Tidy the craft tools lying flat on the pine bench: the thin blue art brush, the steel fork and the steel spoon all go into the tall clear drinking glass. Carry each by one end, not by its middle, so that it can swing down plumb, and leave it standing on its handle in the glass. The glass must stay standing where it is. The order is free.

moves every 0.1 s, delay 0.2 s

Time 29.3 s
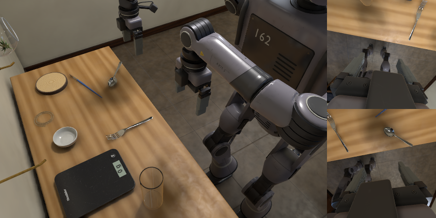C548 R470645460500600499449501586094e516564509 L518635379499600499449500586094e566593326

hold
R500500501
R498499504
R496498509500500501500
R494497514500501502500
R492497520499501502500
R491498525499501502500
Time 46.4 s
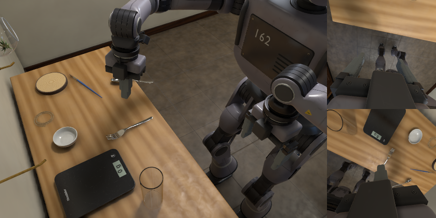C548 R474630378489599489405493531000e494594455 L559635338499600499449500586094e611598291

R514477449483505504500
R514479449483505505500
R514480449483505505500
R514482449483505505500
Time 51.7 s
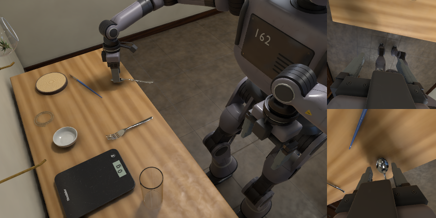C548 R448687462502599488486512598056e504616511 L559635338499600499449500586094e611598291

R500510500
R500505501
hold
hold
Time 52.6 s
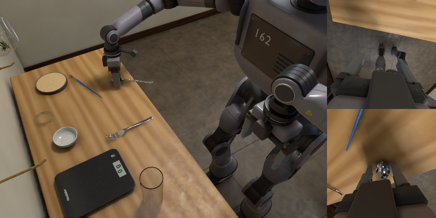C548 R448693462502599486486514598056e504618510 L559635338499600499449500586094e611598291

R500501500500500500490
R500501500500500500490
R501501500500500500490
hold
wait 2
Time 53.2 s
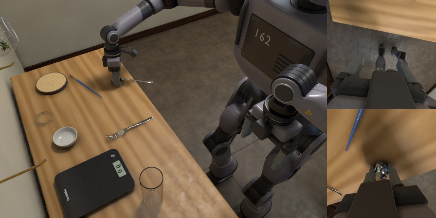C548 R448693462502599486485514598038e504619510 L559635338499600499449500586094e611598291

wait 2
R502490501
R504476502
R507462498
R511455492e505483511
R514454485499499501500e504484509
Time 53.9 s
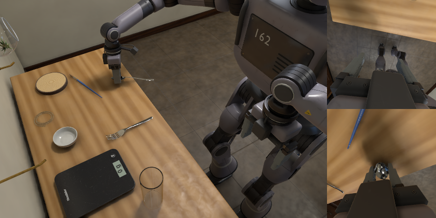C548 R449689462502599486485514598038e505617512 L558635338499600499449500586094e611598291

R515456478498498503500e503486507
R514459472496495506500
R513461467494493509500
R513464464493493511500
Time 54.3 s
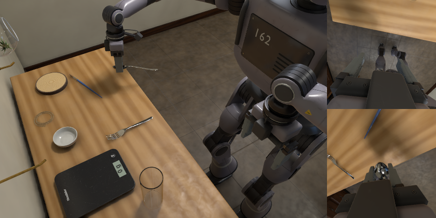C548 R455669456499599485484515598038e507610516 L559635338499600499449500586094e611598291

R514467462493493511500
R513469459494493511500
R513470457494492511500
R513472456493492512500
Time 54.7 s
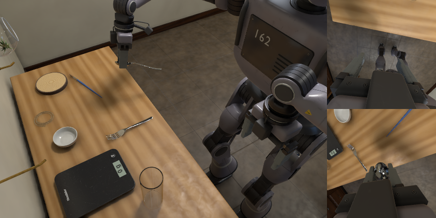C548 R461652441485596475471520593038e507607517 L559635338499600499449500586094e611598291

R513474455493493512500
R513475454494493511500
R513476454494492511500e487493478
R513478453493492511500e488494476
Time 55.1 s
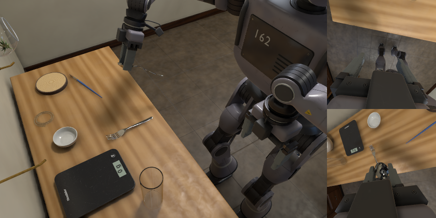C548 R467640422472589464457522587038e503606511 L559635338499600499449500586094e611598291

R513478452493493512500
R513480452494493512500
R512481452494493512500
R512482451493492511500
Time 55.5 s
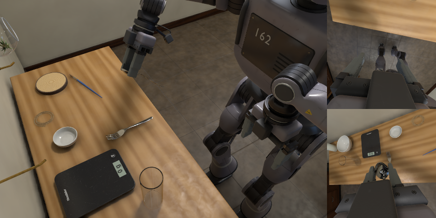C548 R473630401462579452443521580038e497604499 L559635338499600499449500586094e611598291

R512483450493492511500e492497464
R512483450493493512500e494496464
R513485450494493512500e496498462
R512486450494493512500e499498460
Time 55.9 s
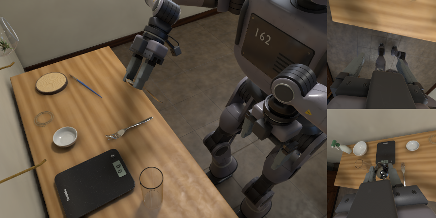C548 R479621379455566440431518570038e493603483 L559635338499600499449500586094e611598291

R512488450494493512500
R512489449493492512500
R511491449493492512500
R510493450494493511500e507501464
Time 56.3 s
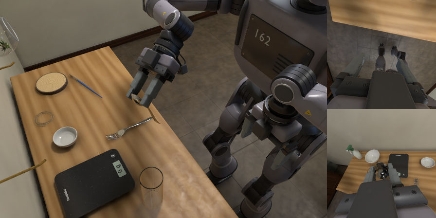C548 R484615357451552429422510561038e492603465 L559635338499600499449500586094e611598291

R510495452494493511500
R507498462495494509500
R503502474497496506500
R500502487498498503500
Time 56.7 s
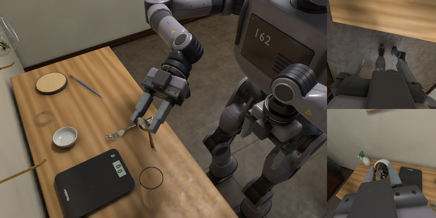C548 R490611335453536420414501551038e495604448 L559635338499600499449500586094e611598291

hold
hold
hold
hold
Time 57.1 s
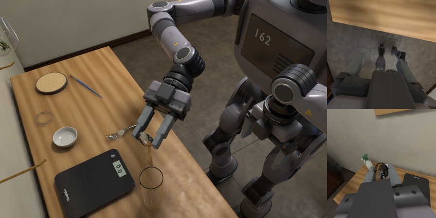C548 R491612327454530417412498548038e497606443 L559635338499600499449500586094e611598291

hold
R503509501498500500500
R505520501495501500500
R503532501e501524504
R501540501e502523503
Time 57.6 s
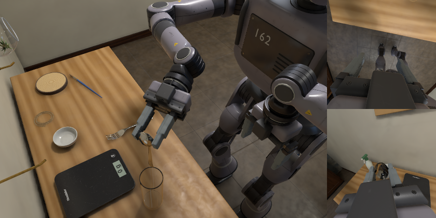C548 R491613328454529416412499548038e497607444 L559635338499600499449500586094e611598291

R501543500e504526502
R500544500e505526502
R500544501
R500542501
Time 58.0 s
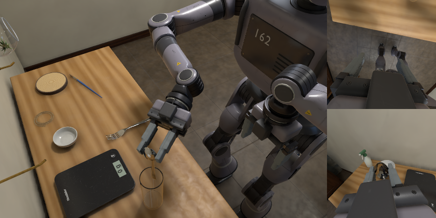C548 R492629328453526416413501549038e498619445 L559635338499600499449500586094e611598291

R501533500
R501524500
R501517501
R500512501501500499500
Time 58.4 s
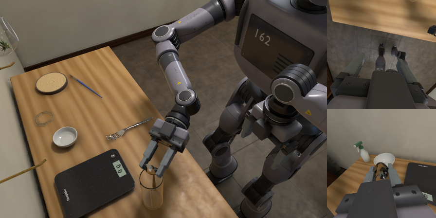C548 R492647328453526416413501549038e501630446 L559635338499600499449500586094e611598291

R500508501
R500508501501500499500
hold
R499508501
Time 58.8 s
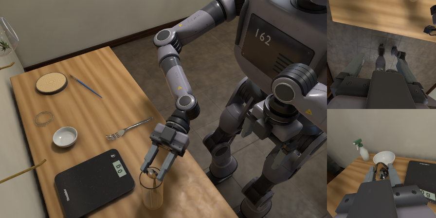C548 R492650328453525415413501549038e503633446 L559635338499600499449500586094e611598291

hold
R499505501
R499503501502500499517e498495500
R499502501e498495500
Re499497500
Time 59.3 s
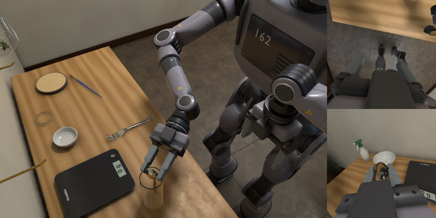C548 R492650328453525415413501548038e503633446 L559635338499600499449500586094e611598291

hold
hold
hold
hold
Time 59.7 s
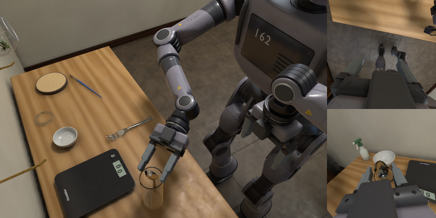C548 R492651328453526416413501548055e502632446 L559635338499600499449500586094e611598291

hold
hold
R506493510500501499500
R510487522500502499500
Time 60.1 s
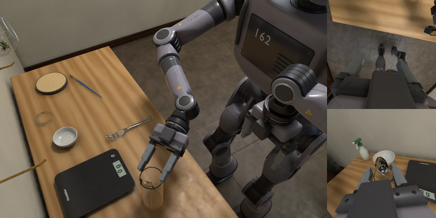C548 R492651328453527416413501548055e502631446 L559635338499600499449500586094e611598291

R504484536500507497500e490495524
R494485545500512493500e490495528
R484488549500515492500e492497530
R476492551500516492500e494497532
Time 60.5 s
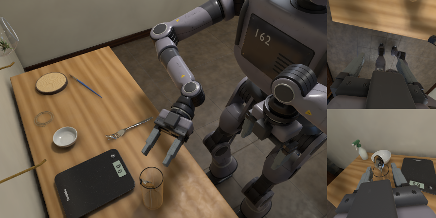C548 R494645340448529419416504555055e500630452 L559635338499600499449500586094e611598291

R471495550500517492500e495496532
R468497549500517491467e496495531
R467498549500517491500e497494532
R467499549500517492500
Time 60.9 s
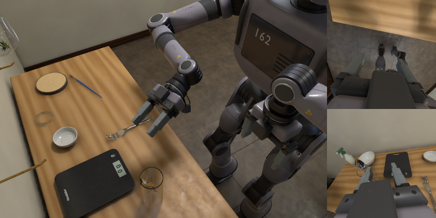C548 R483642362435536433433514573055e497629466 L559635338499600499449500586094e611598291

R467500548501516492500
R466501548501516492500
R466501548500517492500e502491527
R466501547500517492500e502489525
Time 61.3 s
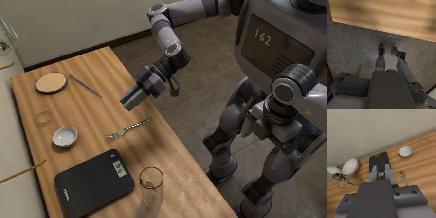C548 R468642383426545451455521587022e496626480 L559635338499600499449500586094e611598291

R466501546500516492500e503489522
R466503546501516492500
R466502546501516492500
R466503546500516492500
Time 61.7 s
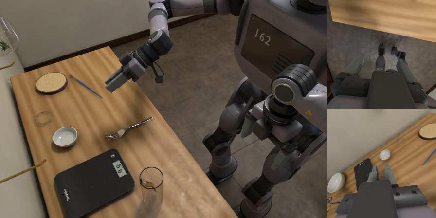C548 R453643404422555470481525595022e497622492 L559635338499600499449500586094e611598291

R465503545500516492500
R465504545500516492500
R466504545500516492500e501493506
R466504545500516492500e499492502
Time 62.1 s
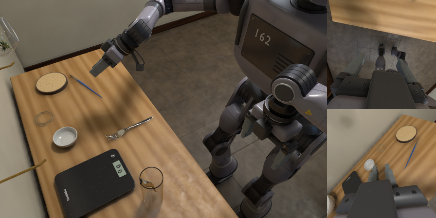C548 R437644424425565489507525596022e499620499 L559635338499600499449500586094e611598291

R466504544500516492500e498493499
R466505543501516492500
R466505543501516492500
R466506542500516493500
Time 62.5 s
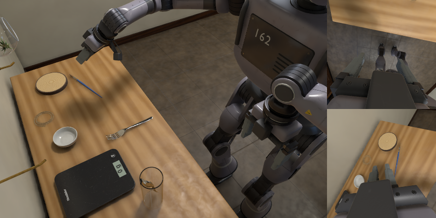C548 R422646443434575506534522591022e499617500 L559635338499600499449500586094e611598291

R467506540500515493500
R469506538500514493500
R474505530501511496500
R480505522501506498500
